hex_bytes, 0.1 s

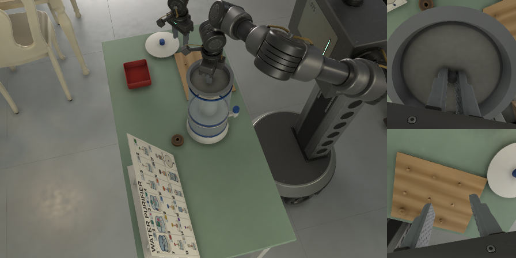R -54 1137 1069, 0 100 -1, -69 0 72, 50. L 58 1018 776, 0 100 0, 35 0 94, 13. Camera 2077, 0 87 49, 100 0 0

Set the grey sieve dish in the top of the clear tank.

8008008008008008008AD7F680181B800800800FEE
